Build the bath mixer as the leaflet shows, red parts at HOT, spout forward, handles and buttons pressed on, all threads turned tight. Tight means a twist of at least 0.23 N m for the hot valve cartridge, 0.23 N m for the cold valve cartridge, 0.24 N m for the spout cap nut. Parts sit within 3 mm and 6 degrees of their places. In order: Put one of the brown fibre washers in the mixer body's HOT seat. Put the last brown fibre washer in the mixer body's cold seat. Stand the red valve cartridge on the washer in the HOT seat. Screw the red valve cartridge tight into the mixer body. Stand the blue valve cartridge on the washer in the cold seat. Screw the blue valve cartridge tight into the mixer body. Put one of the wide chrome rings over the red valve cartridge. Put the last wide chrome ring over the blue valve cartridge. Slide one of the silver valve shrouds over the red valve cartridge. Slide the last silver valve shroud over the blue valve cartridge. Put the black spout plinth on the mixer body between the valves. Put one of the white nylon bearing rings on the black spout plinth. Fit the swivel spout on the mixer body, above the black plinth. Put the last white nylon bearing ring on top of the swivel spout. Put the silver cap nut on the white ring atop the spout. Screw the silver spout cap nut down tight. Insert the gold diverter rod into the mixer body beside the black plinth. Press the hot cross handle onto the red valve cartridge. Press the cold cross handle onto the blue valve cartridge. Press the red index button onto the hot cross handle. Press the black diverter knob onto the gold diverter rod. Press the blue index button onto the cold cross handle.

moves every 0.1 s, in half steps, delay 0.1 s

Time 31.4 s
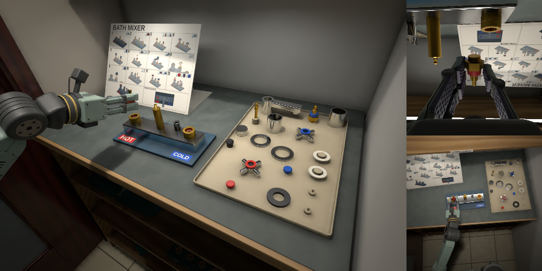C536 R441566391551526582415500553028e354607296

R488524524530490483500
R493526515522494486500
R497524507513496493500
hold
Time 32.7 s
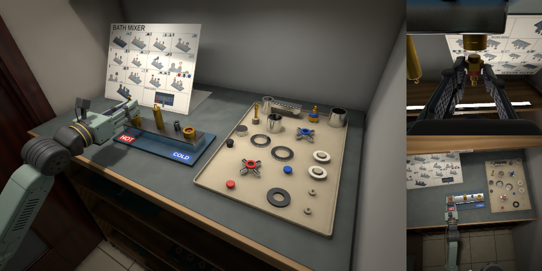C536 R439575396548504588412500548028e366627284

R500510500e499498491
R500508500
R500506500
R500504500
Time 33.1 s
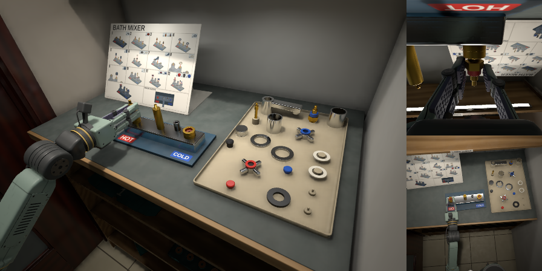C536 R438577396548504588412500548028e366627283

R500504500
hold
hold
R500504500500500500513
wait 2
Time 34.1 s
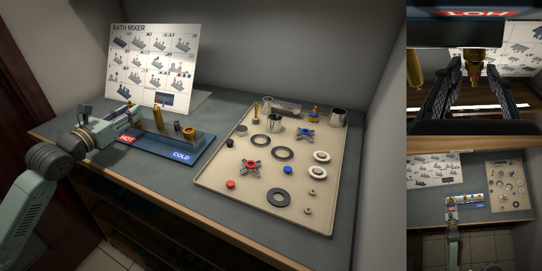C536 R438577396548504588412500548041e366628282

R500496500480500510500
R500494500470500517500
R500492500467502519500
R501494502467500519500
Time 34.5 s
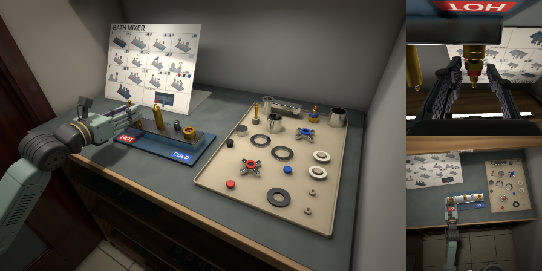C536 R438577396547521586412500548041e358615293

R501494502466500517500e461398565
R501494502467500516500
R500494503467500519500
R501496502467500519500
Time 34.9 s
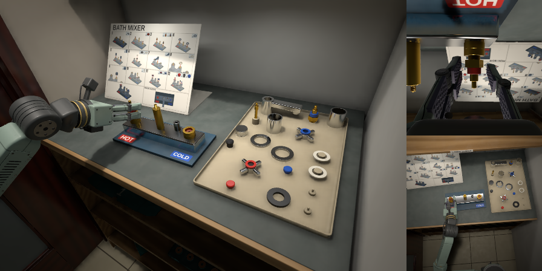C536 R438575396543547577412500548041e351594306

R501496502467500519500
R501496502467500519500
R501498502467500519500
R501500502466500517500
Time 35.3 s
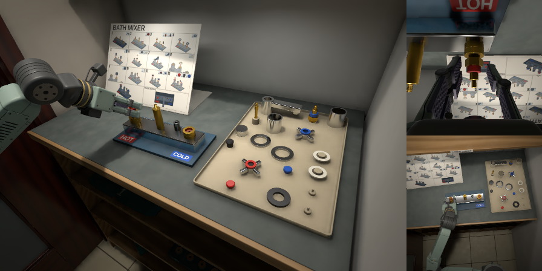C536 R439575396534570563412500548041e353576317

R502500503466500517500
R502502503468500518500
R501502504467500519500
R501502504467500519500
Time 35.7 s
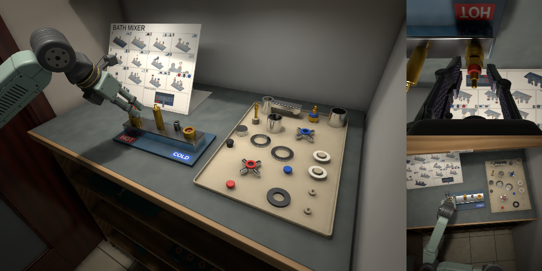C536 R439575397524587543413500548041e360562327

R502504503468500518500
R502506503468500518500e538438529
R502506503467500519500e544422527
R502504503467498519500e546428523
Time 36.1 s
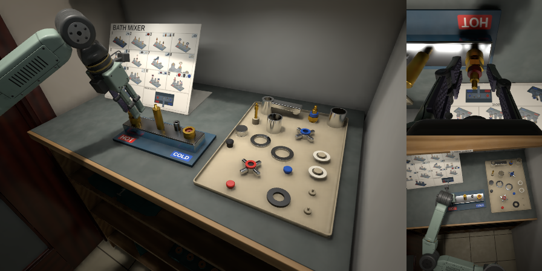C536 R440576398512597520413500549041e369549334

R502504503467500519500e555436525
R502504503475476513500e545438515
R501500502489434505500
R497500500498404501500
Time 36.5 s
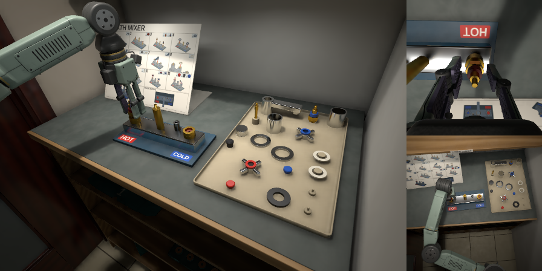C536 R440577398500600500407500536041e378537337

R497500500500396500500
R500500500500394500500
R503500500500392500500
R500500500500392500500
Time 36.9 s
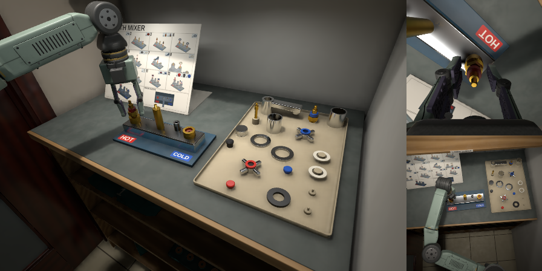C536 R440577398500600500408500462041e378533336

R500500500502394499500e498488494
R498500501502416499500
R500500500500456500500
hold
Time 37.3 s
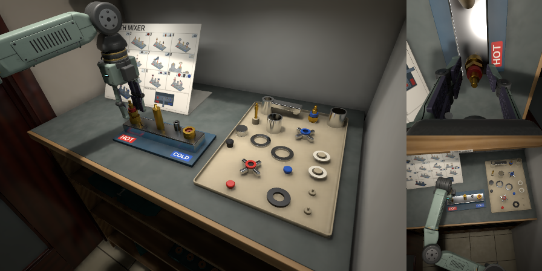C536 R440577398500600500451500413041e378531335

hold
R500500500500500500476
hold
hold
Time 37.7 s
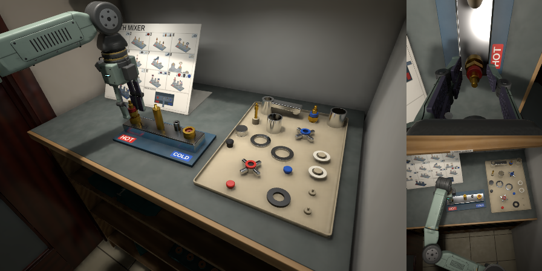C536 R440577398500600500452500412038e378531335

hold
hold
hold
hold
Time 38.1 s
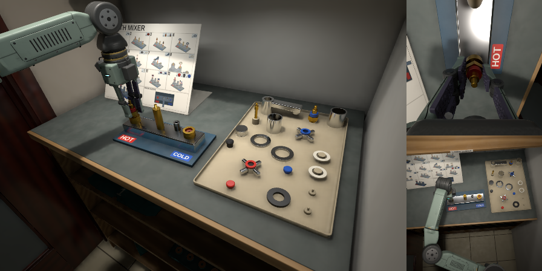C536 R440577398500600500452500412025e378531335

hold
hold
hold
R500500500500546500500
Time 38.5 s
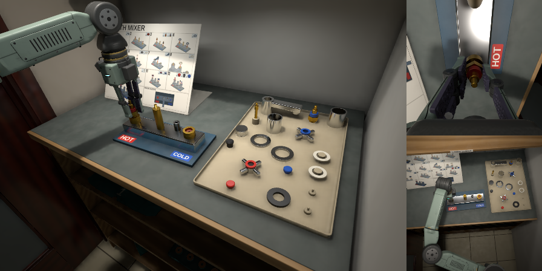C536 R440577398500600500452500412025e378531335

R500500500500592500500
R500500500500610500500
R500500500500608500500
R500500500500612500500
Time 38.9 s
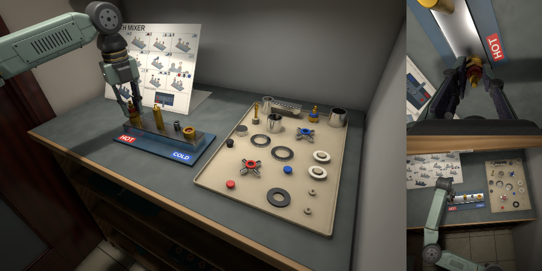C536 R440577398500600500410500456025e377534336

R500500500500612500500
R501500502500612500500e500500500
R501500502500610500500
R501500502500610500500
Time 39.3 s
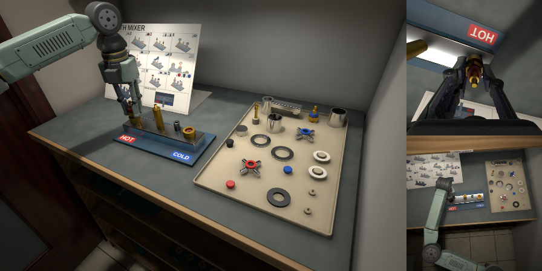C536 R440577398500600500407500536025e377536336

R501500502500610500500e499500498
R501500502500612500500e499490496
R501500502500612500500
R501500502500612500500
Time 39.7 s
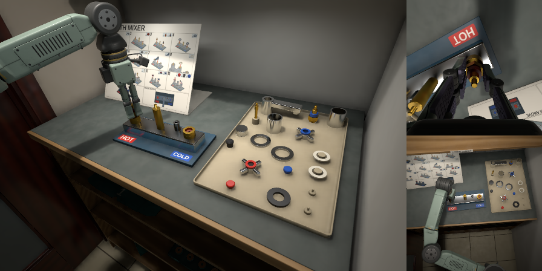C536 R440577398500600500461500592025e377536336

R503500500500612500500e503498500
R503500500500610500500e503486498
R503500500500614500500
R502500499500610500500
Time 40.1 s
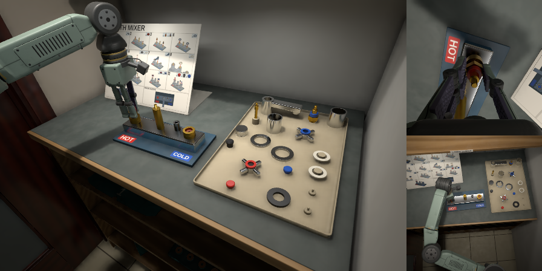C536 R440577398500600500541500591025e377536336

R502500499500610500500e502494499
R502500499500610500500
R502500499500610500500
R502500499500612500500e502510506
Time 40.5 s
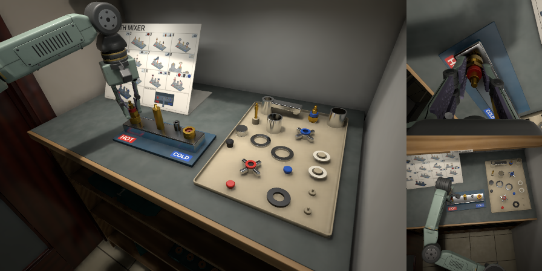C536 R440577398500600500594500534025e377537337

R502500499500612500500
R502500499500614500500
R502500499500604500500
R502500499500568500500
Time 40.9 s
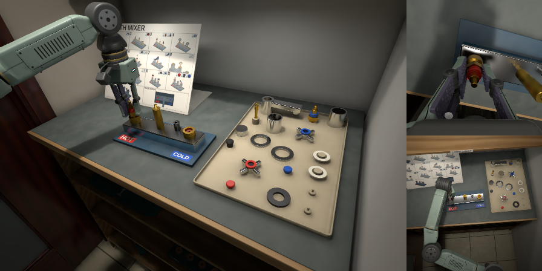C536 R440577398500600500589500455025e377540338

hold
hold
R500500500500500500500
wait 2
R500500500500500500510
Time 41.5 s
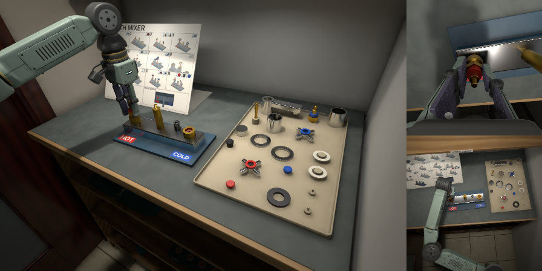C536 R440577398500600500579500438025e377540338

hold
hold
hold
R500500500500492500500e500490497
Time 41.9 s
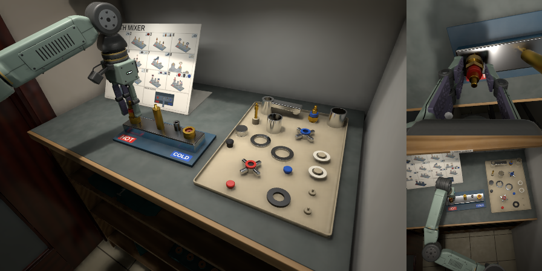C536 R440577398500600500579500438035e377540338

R500500500500454500500e499466488
R499500498500414500500
R499498498500394500500
R500500500500390500500
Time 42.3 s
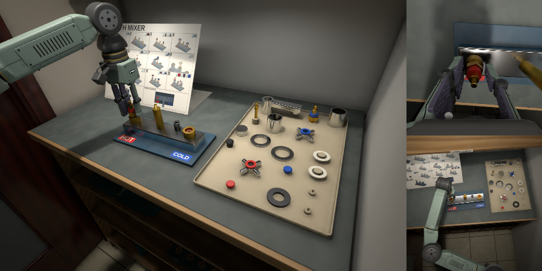C536 R440577398500600500597500475035e377535336

R500500500500388500500
R500500500500390500500
R500500500500392500500
R498500501500388500500
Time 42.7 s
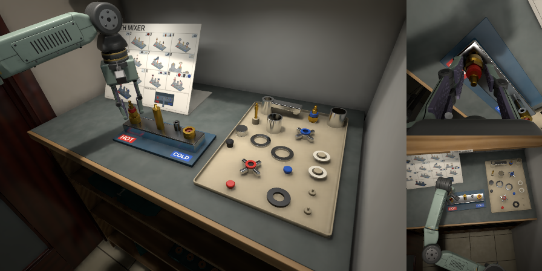C536 R440577398500600500585500553035e378530335

R500500500500392500500
R500500500500392500500
R500500500500390500500e501486494
R500500500500388500500e500492497
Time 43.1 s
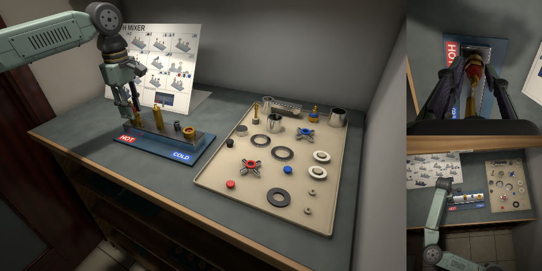C536 R440577398500600500522500598035e378526333

R500500500500388500500e498510504
R500500500500390500500
R500500500500390500500
R500498500501390502500e500502500
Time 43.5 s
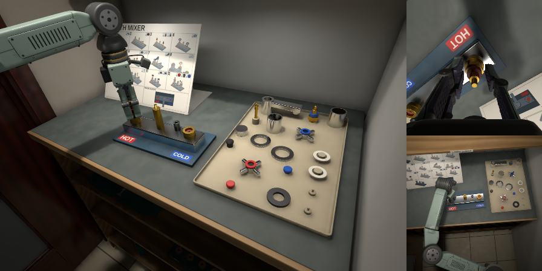C536 R440577398500600500443500583035e378525333

R500500500500390500500
R500502500500390500500e500500500
R500498500500392500500e498504501
R502500499500390500500
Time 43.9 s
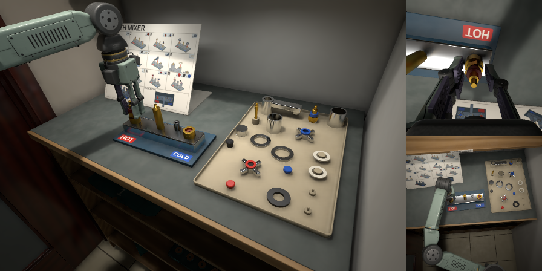C536 R440577398500600500402500517035e378526333

R500502500500390500500e500502500
R500498500500392500500e500506503
R500500500500390500500
R500500500500390500500e500502503
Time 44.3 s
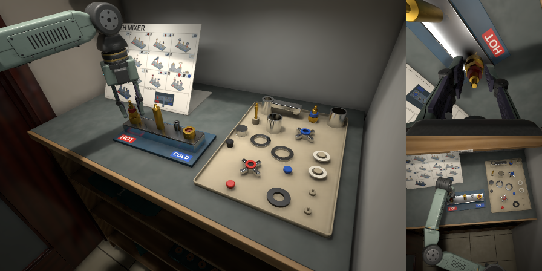C536 R440577398500600500419500441035e378526333

R500500500500388500500e500504503
R500500500500398500500
R500500500500436500500
R500500500500474500500
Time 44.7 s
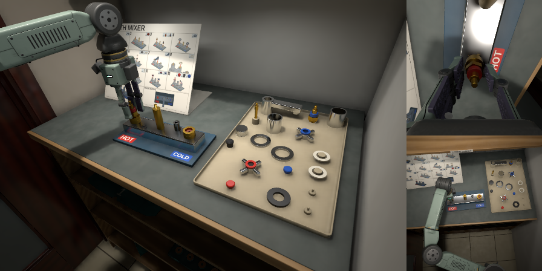C536 R440577398500600500482500402035e378525333

hold
R500500500
R500498500500502500482
R500500500
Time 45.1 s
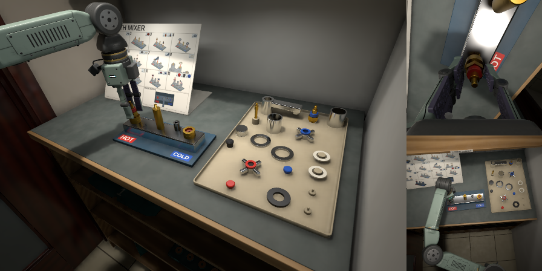C536 R440577398500600500487500401035e379525333

hold
hold
R500500500
hold
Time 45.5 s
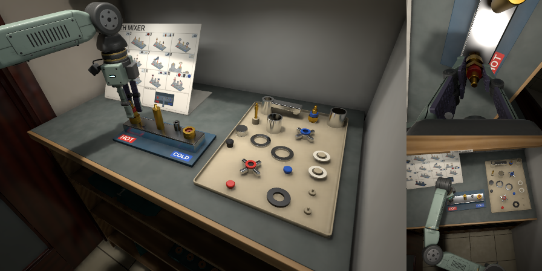C536 R440577398500600500486500401025e379525333

hold
hold
R500500500500508500500
R500500500500544500500
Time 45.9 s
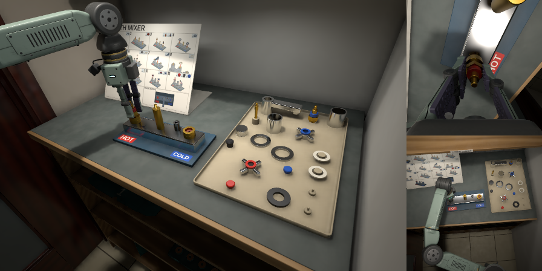C536 R440577398500600500486500401025e378525333

R500500500500584500500
R500500500500606500500
R500500500500610500500
R500500500500608500500
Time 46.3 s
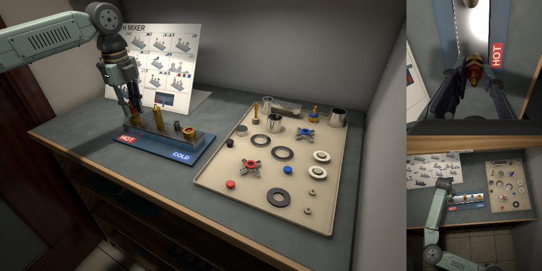C536 R440577398500600500431500427025e378529334

R500500500500608500500
R500500500500610500500
R500500500500610500500
R500500500500608500500
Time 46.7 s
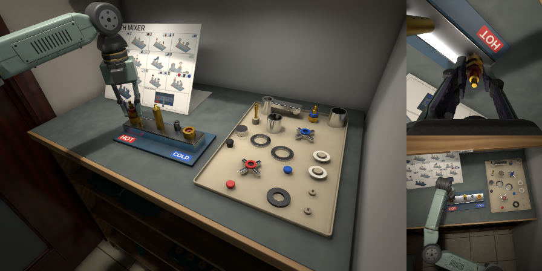C536 R440577398500600500400500498025e377534336

R500500500500610500500
R500500500500612500500e500508503
R500500500500610500500e503496500
R500500500500610500500
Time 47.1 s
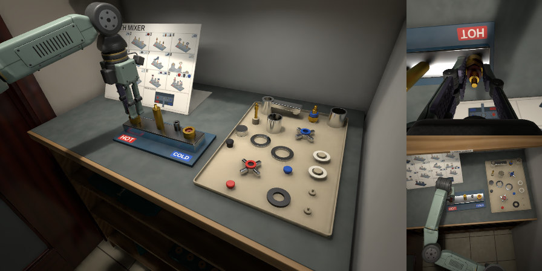C536 R440577398500600500429500571025e377536336

R500500500500610500500
R500500500500610500500e501500502
R500500500500610500500e500490497
R500500500500610500500
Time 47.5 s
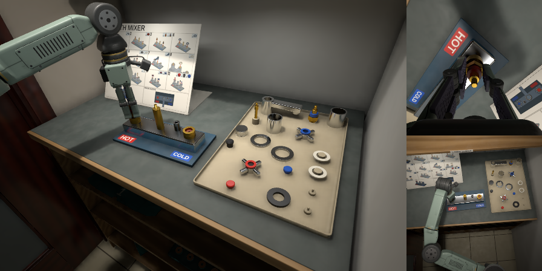C536 R440577398500600500501500600025e377536336

R500500500500610500500
R500500500500608500500e502492499
R500500500500610500500
R500500500500610500500
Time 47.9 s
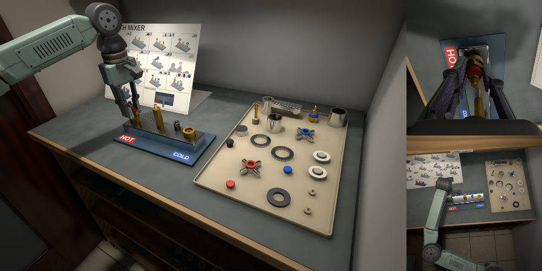C536 R440577398500600500573500569025e377536336

R500500500500610500500e501510504
R502500499500608500500e500488497
R500500500500608500500
R500500500500610500500
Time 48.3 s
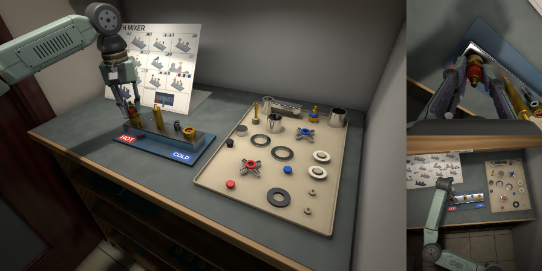C536 R440577398500600500600500495025e377536336

R500500500500602500500
R500500500500564500500
R500500500500526500500
hold
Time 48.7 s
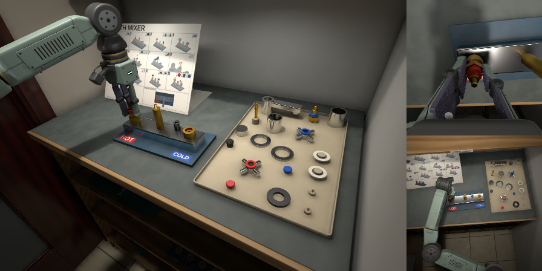C536 R440577398500600500581500441025e377539337

hold
R500500500500500500510
hold
hold
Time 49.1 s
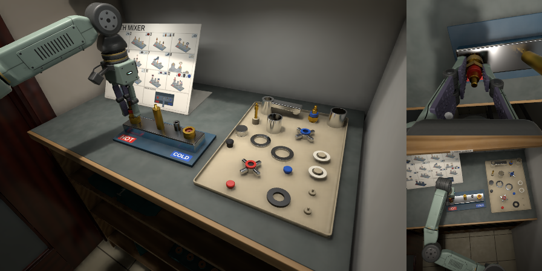C536 R440577398500600500580500440027e377539337

hold
R500500500500492500500
R500500500500454500500e501482494
R500500500500414500500
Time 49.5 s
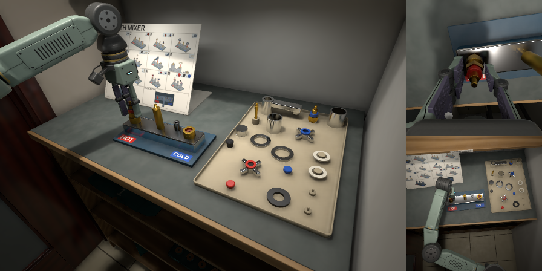C536 R440577398500600500583500445035e377538337

R500498500500394500500
R500500500500392500500
R500500500500390500500
R500500500500390500500
